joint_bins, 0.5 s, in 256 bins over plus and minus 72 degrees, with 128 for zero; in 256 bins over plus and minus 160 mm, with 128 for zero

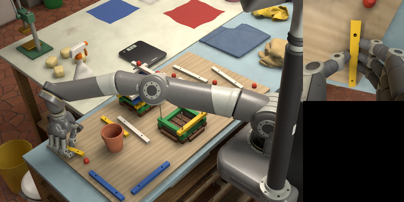R joints -22 79 32 28 -60 92 -96, 735 383 39, 0 0 -100, -26 97 0, 12, tips 0 -18 174, 30 18 177, 0 18 177, -30 18 177. Torso joints 746. Base. Camera -416 905 1244, 58 -50 -64, -70 -71 -9

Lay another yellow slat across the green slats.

133 113 127 142 132 131 145 0 128 128 128 128 128 128 128 128 128 128 128 128 128 128 128 128
